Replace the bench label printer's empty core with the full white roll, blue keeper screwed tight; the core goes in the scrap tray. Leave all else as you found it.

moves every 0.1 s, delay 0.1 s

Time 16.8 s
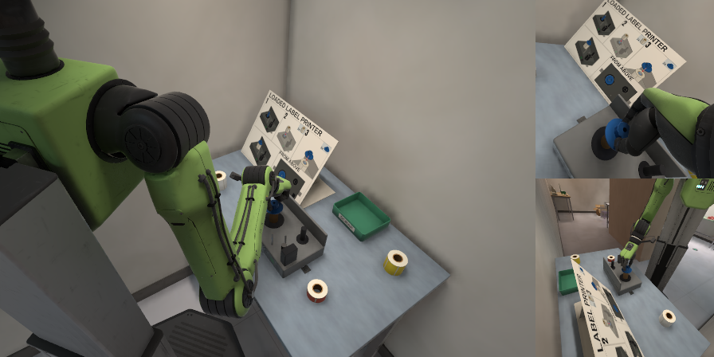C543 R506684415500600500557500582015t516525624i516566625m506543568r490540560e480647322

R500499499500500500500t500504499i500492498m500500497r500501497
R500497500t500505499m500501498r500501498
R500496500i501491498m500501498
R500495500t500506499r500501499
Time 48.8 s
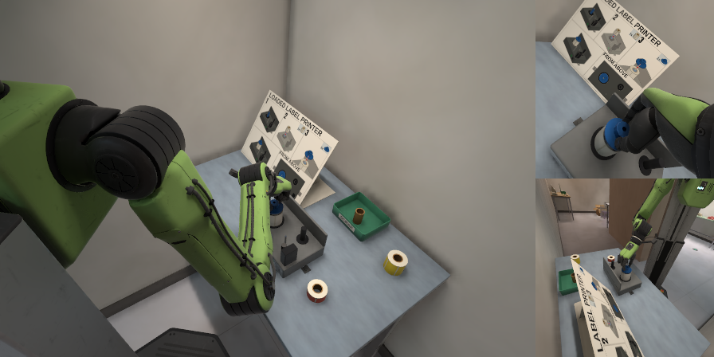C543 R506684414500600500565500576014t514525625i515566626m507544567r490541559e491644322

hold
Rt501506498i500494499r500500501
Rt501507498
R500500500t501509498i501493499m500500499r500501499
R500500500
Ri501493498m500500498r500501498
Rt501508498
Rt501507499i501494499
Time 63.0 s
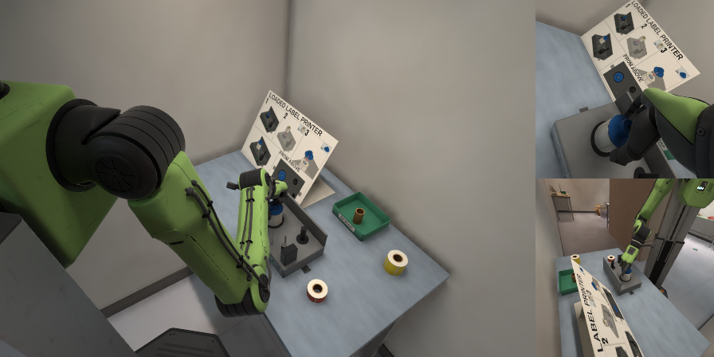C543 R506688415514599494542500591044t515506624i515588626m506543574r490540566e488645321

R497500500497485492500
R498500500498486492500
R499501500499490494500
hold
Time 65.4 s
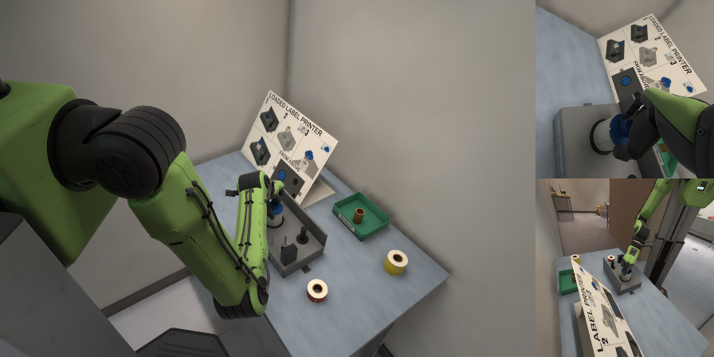C543 R506689414521598494531500595033t512513624i516580625m506544564r490542557e488645320

R501497500504518509500t506521497m500501499r500501499
R501497500504514507500
R501498500503510505500t509521497
R500498500503507503500
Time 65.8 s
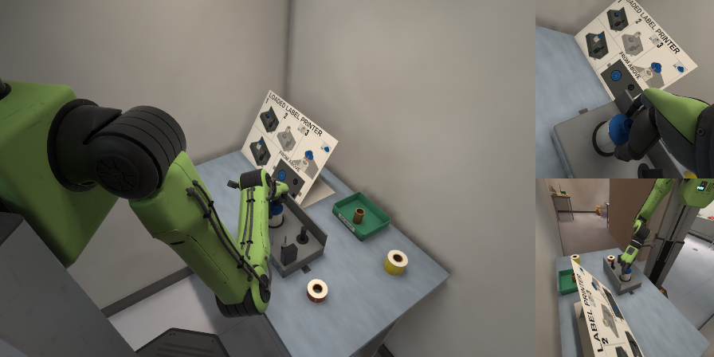C543 R506689414507600495551500586033t511513624i516579625m506545563r490543556e488645321

R500498500502506503500
R500498500502506503500
R500498500502507503500
R500498499504510505500
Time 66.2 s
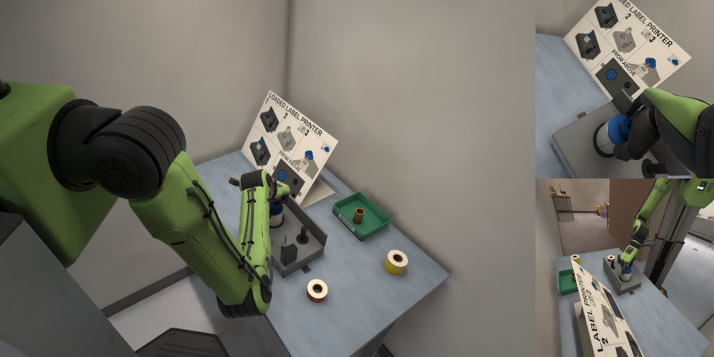C543 R506689414502600498559500581033t512513624i516579625m506545562r490543556e489644321

R501498499506513507500
R501498499508515508500
R501498498510516509500t509522497i501478496
R501498498511515509500
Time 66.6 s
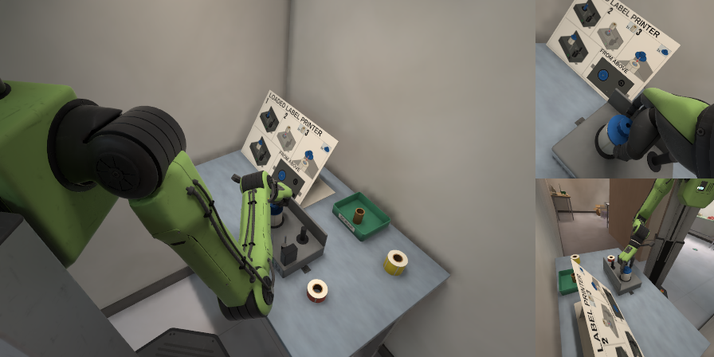C543 R506689414494600506571500571033t512514624i516579625m506545562r490543556e490644319

R501498498512514509500
R499499501497497498500
hold
hold
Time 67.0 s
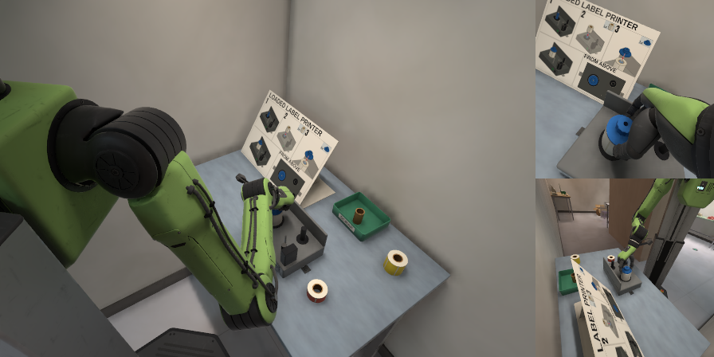C543 R506689414488598515579500562033t514514624i515580625m506545562r490543556e491643316

hold
R499499500501500500500
R499500500500500500500
Rt505521496
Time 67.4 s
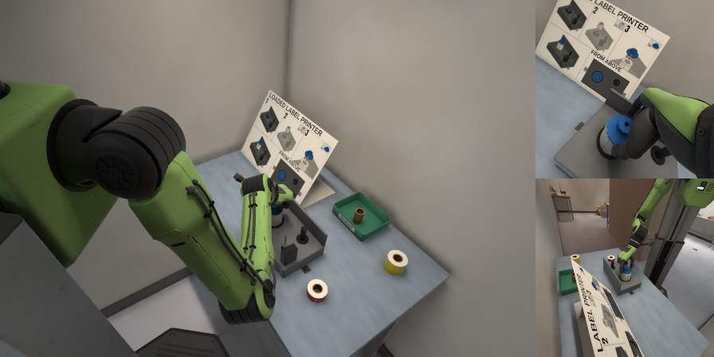C543 R506689414490599511576500565033t516514624i514580625m506545562r490543556e491643317

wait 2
Rt503515498i502483498
Rt501505500i501494500
Rt500499500i500501500
Rt501498500i500502500
Rt501497500i500503500
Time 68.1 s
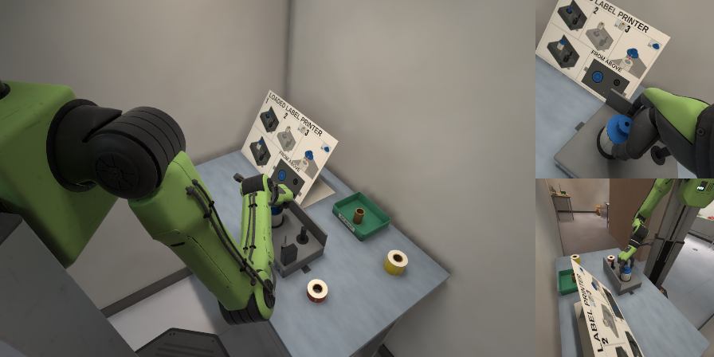C543 R506689414490599511576500565035t515513624i514581626m506545562r490543556e491643318

Rt501496500i500503500
Rt500493500i501506500m500499505r500498504
Rt500495500i501504500m500498507r500499505
Rt499497500m500499508r500499505
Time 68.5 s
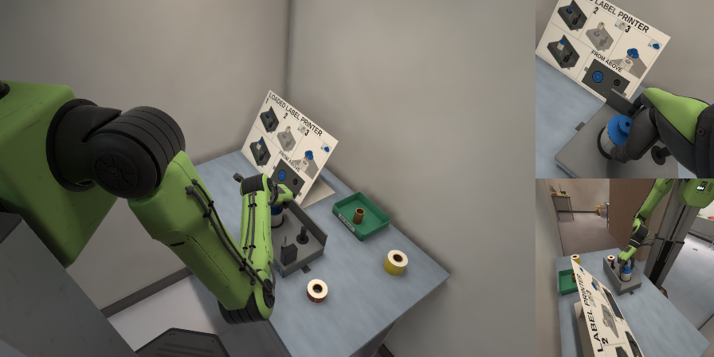C543 R506689414490599511576500565042t516508624i514586625m506545563r490543556e491643318

Rm500500506r500499506
R500499500499499499500m500500505
R500498501497495497500r500499504
R499497503495489494500
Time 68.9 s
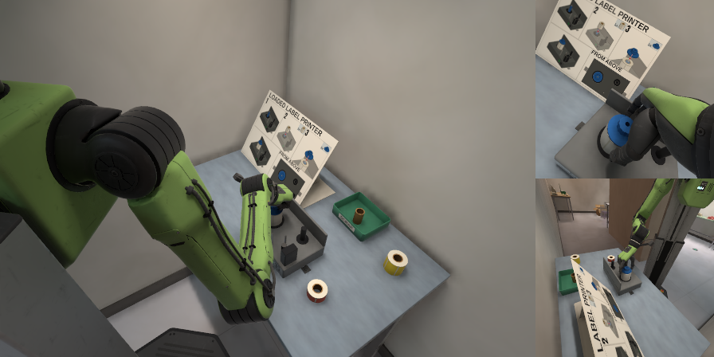C543 R506689414491599510576500565045t515505624i515588626m506544573r490541564e491643318

R498498503493486492500
R498499502492485491500
R498500501493484491500
R498500501494484492500
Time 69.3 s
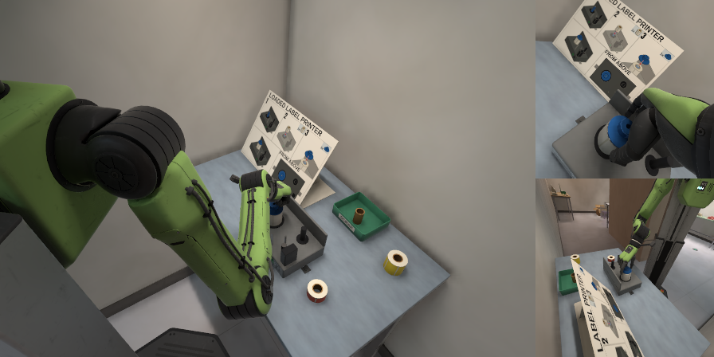C543 R506688414500600501563500578045t515505624i515588626m506543574r490540566e490644320

R498501501495484492500
R498500501496484491500
R498500500496484491500
R498500500496484491500
